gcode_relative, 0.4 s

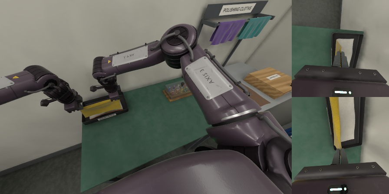R 593 -10 188, 26 -1 -97, 97 -2 26, 3. L 599 198 188, 25 -1 -97, 97 -3 25, 2. Base. Camera 130 -29 683, 60 -25 -76, -38 -92 0

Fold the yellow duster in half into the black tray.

T1 G91 G1 X53.5 Y-1.6 Z0.0 A0.0 B-3.8 C0.0 S5.7
T2 G91 G1 X53.7 Y-1.6 Z-0.5 A-0.2 B-3.9 C0.6 S4.0
